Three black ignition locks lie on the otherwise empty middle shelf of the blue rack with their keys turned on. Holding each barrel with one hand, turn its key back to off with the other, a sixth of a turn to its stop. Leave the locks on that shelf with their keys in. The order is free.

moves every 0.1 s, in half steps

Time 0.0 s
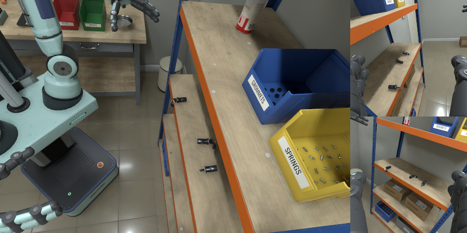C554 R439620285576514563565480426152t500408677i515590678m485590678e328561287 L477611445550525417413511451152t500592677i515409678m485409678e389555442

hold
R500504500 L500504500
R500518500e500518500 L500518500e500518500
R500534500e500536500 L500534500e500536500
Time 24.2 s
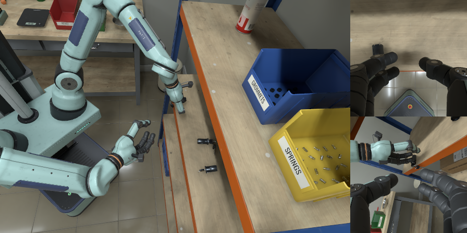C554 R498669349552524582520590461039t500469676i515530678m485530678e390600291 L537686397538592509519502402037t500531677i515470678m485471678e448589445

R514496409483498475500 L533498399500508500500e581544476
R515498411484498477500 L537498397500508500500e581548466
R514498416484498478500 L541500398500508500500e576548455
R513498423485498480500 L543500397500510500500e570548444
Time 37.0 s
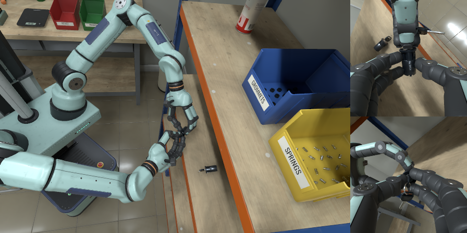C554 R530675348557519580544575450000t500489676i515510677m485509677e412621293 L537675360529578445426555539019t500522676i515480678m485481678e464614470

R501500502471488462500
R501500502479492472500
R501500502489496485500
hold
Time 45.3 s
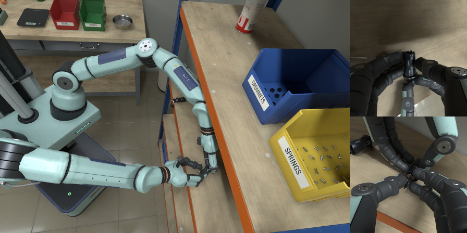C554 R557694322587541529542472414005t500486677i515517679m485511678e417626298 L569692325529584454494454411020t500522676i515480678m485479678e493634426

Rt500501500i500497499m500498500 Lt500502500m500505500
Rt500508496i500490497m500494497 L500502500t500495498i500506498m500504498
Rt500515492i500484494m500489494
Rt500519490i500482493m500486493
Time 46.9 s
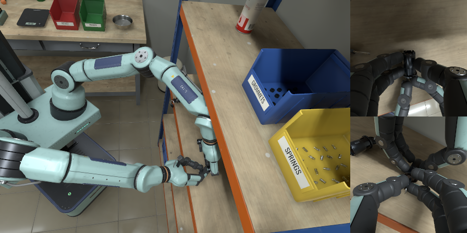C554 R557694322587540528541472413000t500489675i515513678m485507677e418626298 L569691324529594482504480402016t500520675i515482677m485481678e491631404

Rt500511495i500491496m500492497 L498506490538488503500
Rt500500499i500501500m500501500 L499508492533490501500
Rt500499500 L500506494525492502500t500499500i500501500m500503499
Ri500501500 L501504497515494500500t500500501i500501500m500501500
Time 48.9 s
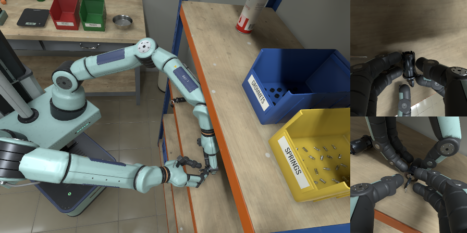C554 R557694322587541529542472414017t500480677i515519678m485519678e417626298 L569692325529586458496458410023t500524677i515479678m485478678e493631423

Rt500505500i500495500m500495500 L497502497t500494500i500505500m500505500
Rt500505500i500495500m500495500 Lt500498500i500500499m500501500
Rt500505500i500499500m500495500 Lt500490496i500509497m500508497
Rt500505500i500500499m500495500 Lt500492497i500506498m500506498
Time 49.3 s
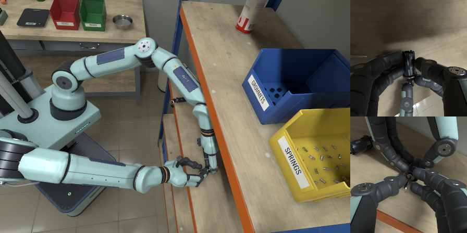C554 R557694322587541528542472414007t500485677i515517679m485514678e417626298 L569692325529586458496457410018t500521677i515480678m485480678e493631423

Rt500505500i500500499m500495500 Lt500495498m500505499
Rt500500499m500495500 L499500498506498500500
R502500499t500504498i500494499m500498499 L500500496515496500500
R504500498t500512494i500487496m500492496 L500500494527492502500
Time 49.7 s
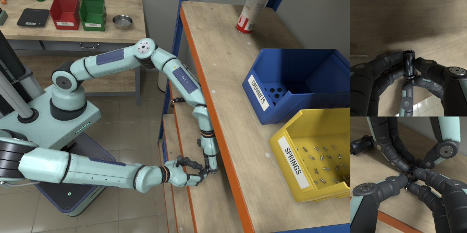C554 R557694322587541528542472414004t500487677i515517678m485509678e417626298 L569692325529588462497462408017t500521676i515481678m485480678e492630420

Rt500519491i500483494m500488494 L499500492535488505500
Rt500520490i500483493m500488494 L500500489538486503500
Rt500521490i500482493m500488494 L500502489538486503500
Rt500510496i500492497m500495498 L499504492536488502500
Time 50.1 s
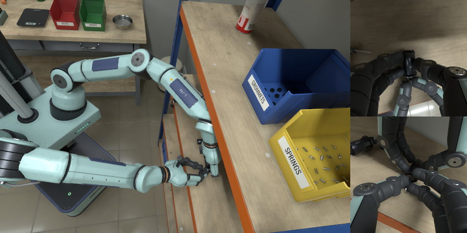C554 R557694322587540528541472413000t500489676i515516678m485507677e417626298 L569691324528595487506485401015t500519676i515482678m485480679e489630398

Rt500499500i500501500m500501500 L500504494531490502500i500503499
L500504496522494501500t500499500i500501500m500503499
Rt500499500i500502500m500501500 L501504497t500501500i500499500m500499500
Rt500499500m500501500 L503502501i500498500
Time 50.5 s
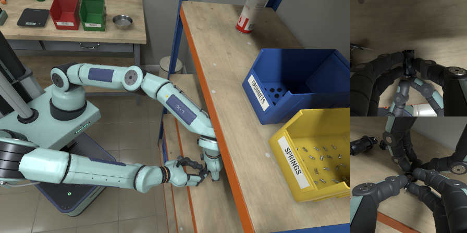C554 R557694322587541528541472413003t500487677i515517678m485508677e417626298 L569691323527596503510500401015t500519676i515483678m485480679e486634383

Rt500499500i500502500m500502500 Lt500502500i500498500m500498500
Rt500494499i500506500m500507500 Li500498500m500498500
Rt500492500i500507500m500509501 Lt500502500i500498500m500497500
Rt500494500i500504500m500508501 L502502504493502499500t500506500i500494500m500494500
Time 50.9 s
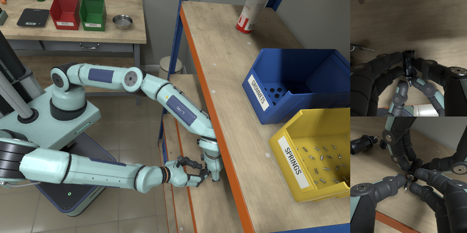C554 R557694322587541528542472414014t500482676i515522678m485514677e417626298 L569691323527596503510500401019t500521676i515480678m485478679e486634382

Rt500498500i500499500 L500502506482506499500t500510501i500493501m500493500
Ri500497500 L499500509471508497500t500507501i500493501m500495500
Ri500497500m500501500 L499500509460512497500t500503500i500496500
R497500499i500497500 L499500509455516497500t500499500i500502500m500504499e514476631
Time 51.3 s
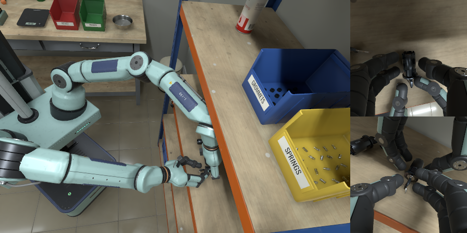C554 R557694322587541529542472414018t500479676i515521678m485518678e417626298 L569692324529594484505482402034t500530676i515473678m485472679e490629401

L500500511455514497500t500496500i500506499m500506499e509486618
L499500509462512497500i500505500m500506500
L500500504475508498500t500496500i500505500m500505500
Rt500501500i500498500m500498500 Lt500496500i500504500m500505500
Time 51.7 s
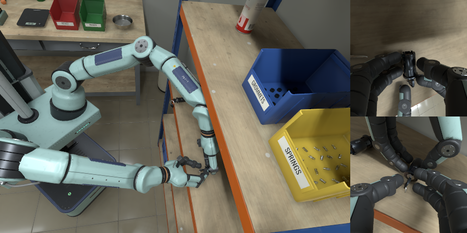C554 R557694322587541528542472414017t500479676i515519678m485519678e417626298 L569692325529586459496459409025t500526676i515478678m485478678e491628421

Rt500504500i500495500m500495500 Lt500496500i500505500m500505500
Ri500495500 L497500497t500496500i500501500m500501500
Rt500504500i500499500m500495500 Lt500501500
Rt500504500m500495500 L497500499t500491497i500508497m500509497
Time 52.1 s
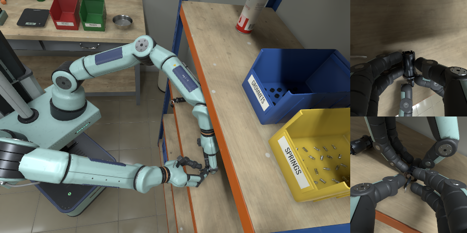C554 R557694322587541528542472414009t500483676i515517679m485514678e417626298 L569692325529586458496458410021t500523677i515479679m485479679e491628422

R498500501t500504500i500501499m500495500 L497500499t500482493i500516494m500517494
Rt500504500m500495500 L497500499501500502500t500477490i500520492m500520492
R500498500t500504500m500496500 L498500496510498502500t500482493i500514495m500515494
Rt500504501m500499500 L500498494520494502500t500485494i500511496m500513495
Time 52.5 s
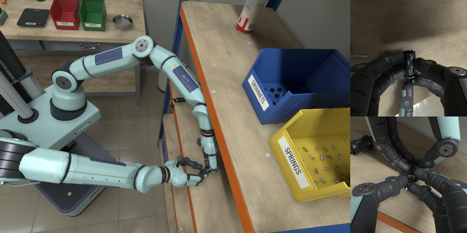C554 R557694322587541528542472414004t500487676i515518678m485509678e417626298 L569692325529587460496459409014t500520676i515483677m485482678e491627420

Rt500504498i500495498m500496498 L499500492531490502500t500489496i500509497m500510496
R502500499t500513493i500487495m500488494 L498500490538488503500t500494498i500506498m500507498
Rt500521488i500481492m500482491 L500502489538486503500t500498500i500503500m500504499
Rt500522488i500480492m500481491 L500504489536486504500
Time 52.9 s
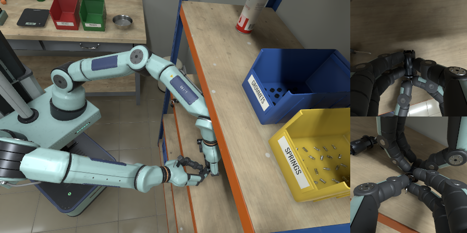C554 R557694322587541529542472414000t500490675i515516678m485508677e418626298 L569691324529594483504481402014t500519675i515483678m485482678e488627401

Rt500522487i500480491m500481490 L499504492534488503500
Rm500480490 L500506494529490501500t500499500i500502499m500505498
Rt500522488 L498508496518494501500
Rm500480491
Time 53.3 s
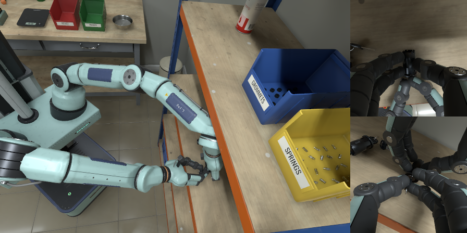C554 R557694322587541528542472414000t500490675i515516678m485508677e418626298 L569690323527596502511499401013t500518675i515483678m485482678e485632383

Li500502499
hold
hold
R500500500
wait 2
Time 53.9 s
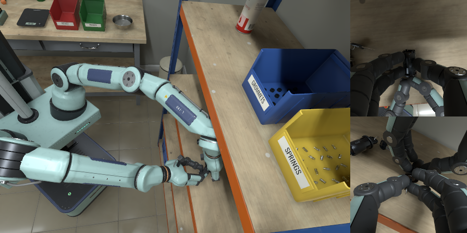C554 R557694322587541528541471414000t500491675i515515678m485508677e418626299 L569690323527596503511500401013t500519675i515484677m485483678e485633382

hold
Rt500514493i500489495m500488495 L502506499i500501500m500502499
Rt500502499i500498499m500498499 L503504501i500501500m500501500
Rt500499500i500501500m500501500 Lt500501500i500499500m500499500
Ri500501500
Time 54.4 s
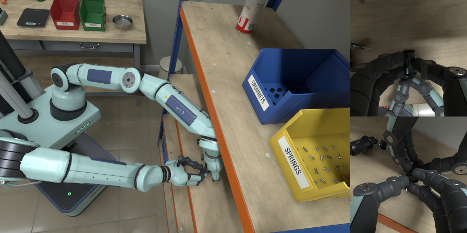C554 R557694322587541528542472414001t500489675i515515678m485509677e418626299 L569690323527596503511500401013t500519675i515483678m485482678e485633381

Rt500499500i500502500 Lt500502500i500499500m500499500
Ri500502500m500501500 L503506501499500498500t500502500i500498500m500499500
R499500498t500496500i500505500m500504500 L504510505490504498500t500505500i500495500m500495500
R497500497t500492500i500506500m500510500 L505512507478508499500t500510501i500489500m500490500
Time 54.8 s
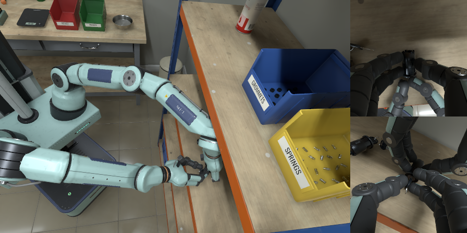C554 R557694322587541529542472414005t500487676i515518678m485511677e417626298 L569691323528596501510498401019t500522675i515481678m485479678e486632384

Rt500491500 L504510509469510498500t500511501i500488500m500490500
Rt500495500i500502500 L501504508464512498500t500505501i500501500m500501500
Rt500498501i500499501m500502501 L500498506464512498500t500502501i500504500m500504500
R498500501t500500501 L500498506469510498500t500501500i500504500
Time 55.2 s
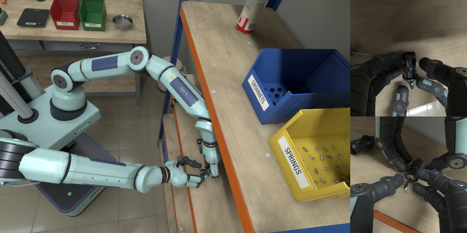C554 R557694322587541529542472414019t500479676i515522678m485519678e417626298 L569693324529593477502476403032t500531676i515476678m485475678e489627405

Ri500497500 L502498504480506498500t500501500i500504500m500505500
Rt500501500m500498500 Lt500501500i500504500m500505500
Rt500504500i500495500m500495500 L497500499m500505500
Rt500505500i500494500m500494500 Lt500496499m500503499
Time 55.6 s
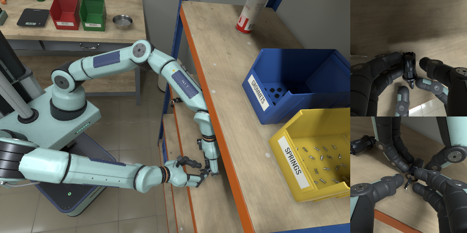C554 R557694322587541529542472414015t500480677i515519678m485518678e417626298 L570693325529590468499467406030t500531676i515479678m485479678e490626413

Rt500505500m500494500 L497500497t500486496i500509497m500510496
Rt500505500i500494500m500494500 L497500497t500477492i500516494m500517493
Rt500505500i500494500m500494500 Lt500478491i500518492m500519492
Rt500505500i500498499m500494500 L497500497503500501500t500479492i500520492m500521492
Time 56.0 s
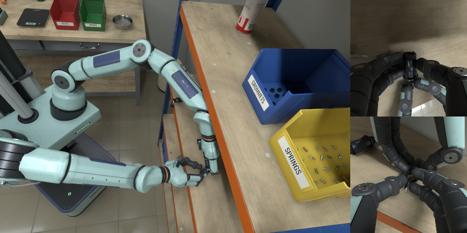C554 R557694322587541528542472414004t500486677i515514679m485511679e417626298 L569693325529590468499467406019t500523674i515481677m485481677e490626413

R500500500t500502499i500496498m500498499 L498498496510498502500m500521492
Rt500505497i500493497m500497498 L498498494516494502500
R502500499t500507497i500490497m500495497 L499500492527490502500
Rt500508497i500490497m500494498 L499500492534488503500
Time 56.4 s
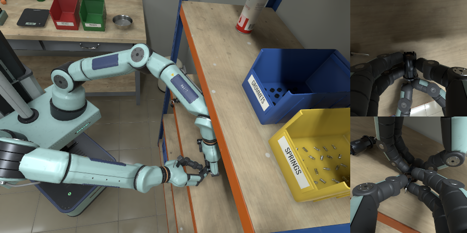C554 R557694322587541528542472414001t500487676i515514679m485508678e417626298 L569693324529593479503478403019t500523674i515482677m485481678e489627404

Rt500509497i500489497 L498500490534488503500
Rt500510496i500490496 L496502491532490504500
Ri500489496m500494498 L497502493529490503500
Rt500511495 L497502493525492502500
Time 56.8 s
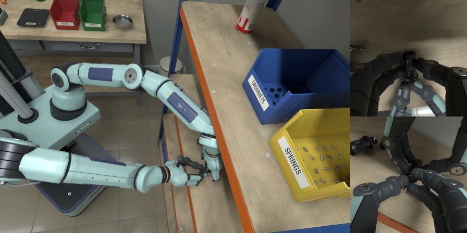C554 R557694322587540528541472414000t500488677i515513679m485507678e417626298 L569692324527596502511499401018t500523674i515482677m485481678e486633382

Ri500488495m500493497 L496502495515496500500
Rt500512495
Rt500513494i500487494m500492496
R500502500t500514494 L497504497503498501500
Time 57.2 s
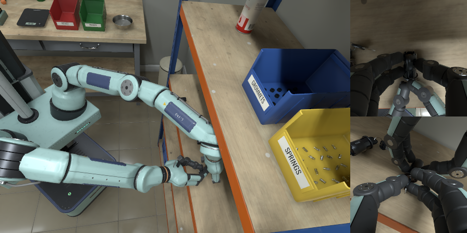C554 R557694322587541528541472413000t500488676i515513679m485507678e417626298 L569692324527596508512505401018t500523674i515482677m485481678e484637376

hold
Rt500515493i500486494m500491496
Li500518493m500522490
Rt500508497i500493497m500495498 L497502499t500490497i500509497m500511496
Rt500499500i500501500m500499500 L499502498t500499500i500501500m500500501
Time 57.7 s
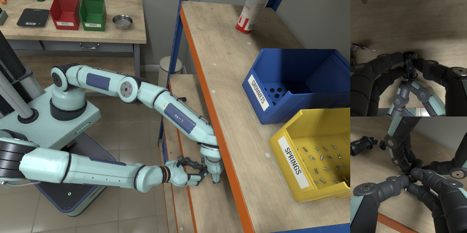C554 R557694322587540528541472413000t500488676i515512679m485507677e417626298 L569692323527596509513506401018t500523674i515482677m485481678e484638374

Rm500501500 Lt500501500i500499500m500499500
Rt500499500i500501500 L500502500
Rt500499500i500501500m500501500 L500502500t500501500i500500499m500500499
Ri500502500m500501500 Lt500501500i500500499m500500499
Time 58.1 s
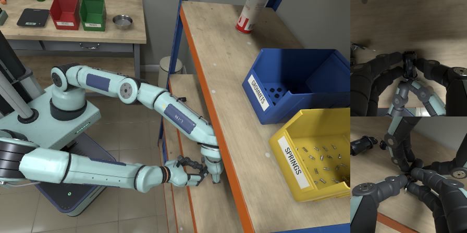C554 R557694322587541528542472414002t500486677i515514679m485509678e417626298 L569692323527596509513506401022t500524675i515480677m485479679e484638373

Rt500495500i500506500m500506500 L500502500496502500500t500503500i500498500m500498500
Rt500492500i500509500m500511500 L499502503488504498500t500503500i500498500m500498500
Rt500492499i500508499m500509500 L500500506480506498500t500502500m500498500
R498498501t500497500i500503500 L500500506473510498500t500499500
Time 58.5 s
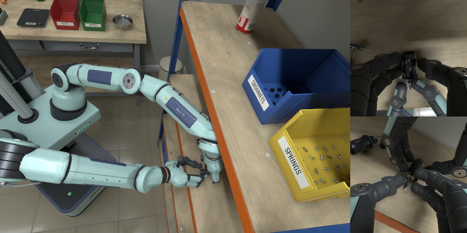C554 R557694322587541529542472414017t500479677i515521678m485517678e417626298 L569693323528596502511499401027t500527675i515478677m485477678e486632383

Ri500499500 L500498506469512498500t500500501i500496500m500496500e523468612
Ri500497500 L500498506466512497500t500501502
R498500501t500501500 L500498506466510497500t500502502i500501501m500504500
L500500504471508499500t500498501i500503501
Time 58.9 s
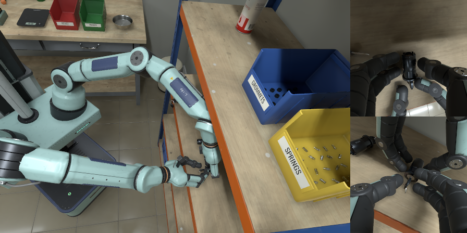C554 R557694322587541529542472414018t500479677i515520678m485519678e417626298 L569693324529593479503477403031t500528676i515475677m485474678e489627405

L502498504478506499500t500496501m500506500
L501500502487504499500t500495500i500505500m500506500
Rt500503500i500497500m500498500 Lt500495500i500505500m500501500
Rt500505500i500495500m500496500 L497500499t500498499i500502499m500503499
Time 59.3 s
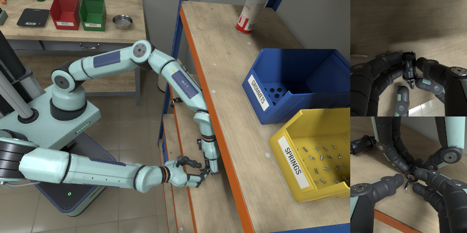C554 R557694322587541529542472414016t500480677i515519678m485519678e417626298 L570693325529590468500467406023t500525677i515479679m485479679e490627413

Rt500505500i500495500 Lt500488496i500508497m500510496
Rt500505500i500494500m500496500 L497500499t500478491i500516494m500519493
Rt500505500i500494499m500496500 L497500499t500473488i500521492m500523491
Rt500505500i500493499m500496500
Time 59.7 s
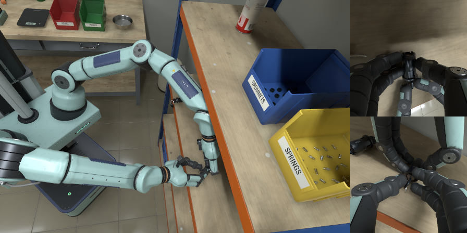C554 R557694322587541528542472414006t500486677i515515679m485514678e417626298 L569693324529590468499467406020t500522676i515480678m485480678e490627413

Rt500500499i500498499m500496500 L497500499503500501500t500474488
R500500500t500499500m500496501 L497500497512496502500
Rm500496500 L498500496520494502500
R501500502t500502500i500496499m500500499 L498500494529490503500
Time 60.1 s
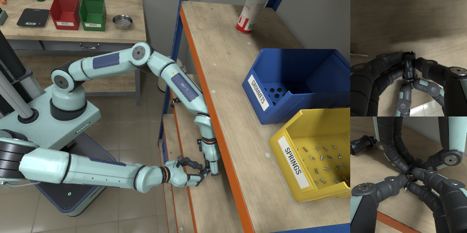C554 R557694322587541528542472414004t500485677i515515679m485509678e417626298 L570693324529592475502474404019t500522676i515480678m485480678e489627407

Rt500507497i500492497m500498498 L498500494534488503500
R501500502t500506498i500493498 L497500493534488503500
Rt500506497i500493497m500497499 L496500495532490504500
Ri500492497 L496502495529490503500
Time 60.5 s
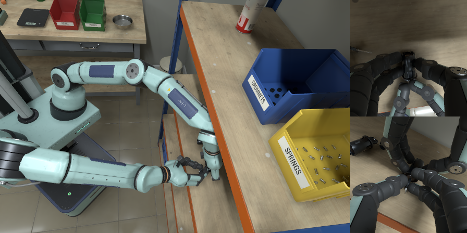C554 R557694322587541528542472414001t500487676i515514679m485509677e417626298 L570693323528596498509495401019t500522676i515480678m485480679e487631387

Rt500507497m500497499 L496502495524492501500
Rt500508497i500492497m500497499 L495500498t500475489i500521491m500524490
Ri500491497m500496499 L496500500507498501500
Rt500509496m500496498 L494500500503498501500
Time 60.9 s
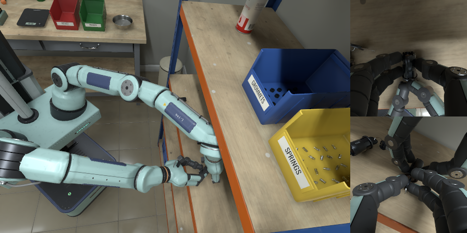C554 R557694322587541528541472413000t500488676i515514678m485508677e417626298 L570693323527596509512506401019t500522676i515480678m485480679e484638375

Rt500509496i500490497m500495498
hold
Rt500510496m500495498 Lt500477490i500519492m500521491
Rt500504498i500496498m500498499 L496500502t500489496i500509497m500510496
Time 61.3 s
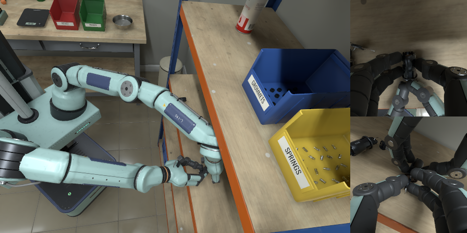C554 R557694322587540528541472413000t500488676i515513678m485508677e417626298 L569692323527596509513506401019t500522676i515480678m485480679e484637375

Rt500499500i500501500m500501500 L498498501t500501500i500500501m500501500
Li500499500m500499500
Rt500499500i500502500m500501500
Rt500499500m500501500 Lt500500499i500499499m500499499
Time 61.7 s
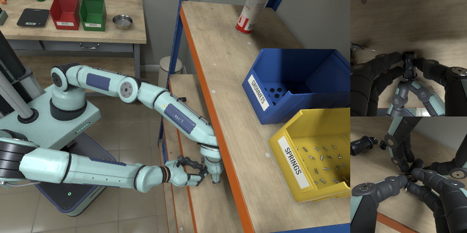C554 R557694322587541528542472414003t500486676i515514678m485509677e417626298 L569692323527596509513506401024t500525676i515478678m485478679e484638374

Rt500498500i500503500m500502500 Lt500501500i500498500m500498500
Rt500494500i500507500m500507500 L501500502494502500500t500505500i500494500m500494500
Rt500494500i500507500m500508501 L500500504487504499500t500506500m500494500
Ri500504500m500507501 L500498506478506499500t500504500m500496499
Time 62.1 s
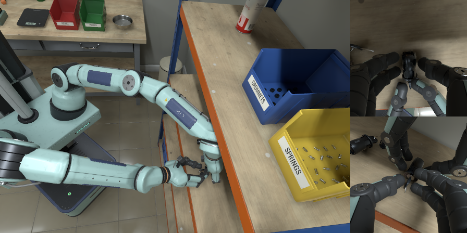C554 R557694322587541528542472414015t500481676i515520678m485516677e417626298 L569693323527596503511500401034t500530676i515473678m485473679e485635379

Ri500499500 L499498507471510497500t500501500
R497498499i500498500 L500500506466512497500
L501500508464512498500t500499500
Rm500501500 L500500506464512498500i500502500m500501500
